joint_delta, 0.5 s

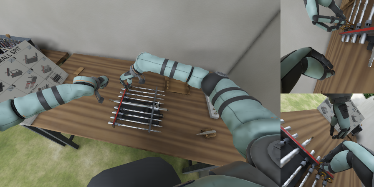R joints 64 40 -57 83 98 -65 1, 545 -64 134, 0 -1 -100, 43 90 -1, 0, tips 12 32 105, 18 42 105, 3 46 105. L joints 67 41 -71 95 42 -60 53, 581 61 134, 38 15 -91, -71 68 -19, 3, tips 13 -32 105, 18 -47 105, 3 -47 105. Torso joints 290. Base. Camera 112 -20 613, 60 -17 -78, -25 -97 2

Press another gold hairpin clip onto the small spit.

R494497499498491507497500t502510497i499497498m500498499 L500500500500500501500501t501500500i500500500m500501500 B500500500
